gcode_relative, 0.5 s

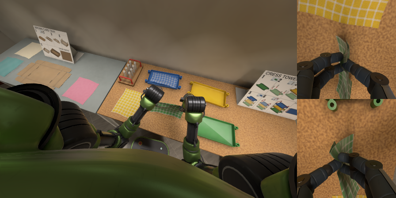R 397 -156 136, 0 0 -100, -100 8 0, 0, tips 0 -17 142, 12 -6 143, -12 -6 143. L 410 35 133, 0 0 -100, 100 -7 0, 0, tips 0 1 143, 12 -14 143, -12 -10 147. Base. Camera 94 14 775, 45 10 -89, 22 -97 0

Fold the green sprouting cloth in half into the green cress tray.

T1 G91 G1 X21.9 Y13.8 Z23.4 A0.0 B0.1 C0.6 S0.0
T2 G91 G1 X18.2 Y11.6 Z24.1 A-0.1 B0.0 C1.4 S0.0
